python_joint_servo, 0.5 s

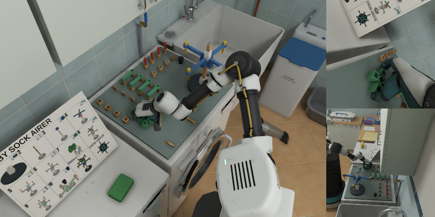R joints -26 126 121 36 -30 76, 525 -360 889, 5 -25 -97, 98 19 0, 71, tips 15 2 124, 24 88 125, 6 89 125, -10 40 66, -22 39 59. Torso joints 232. Base. Camera 166 278 1901, 24 -57 -79, -92 -39 0
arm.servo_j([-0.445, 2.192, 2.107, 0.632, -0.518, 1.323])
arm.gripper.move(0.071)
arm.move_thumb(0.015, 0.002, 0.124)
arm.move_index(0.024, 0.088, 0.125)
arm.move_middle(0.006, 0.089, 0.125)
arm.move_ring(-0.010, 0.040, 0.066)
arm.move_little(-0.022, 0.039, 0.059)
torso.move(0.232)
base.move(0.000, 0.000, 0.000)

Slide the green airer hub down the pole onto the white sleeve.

arm.servo_j([-0.364, 2.200, 2.135, 0.761, -0.537, 1.219])
arm.gripper.move(0.056)
arm.move_thumb(0.015, 0.016, 0.124)
arm.move_index(0.023, 0.080, 0.125)
arm.move_middle(0.006, 0.082, 0.125)
arm.move_ring(-0.010, 0.040, 0.060)
arm.move_little(-0.020, 0.040, 0.055)
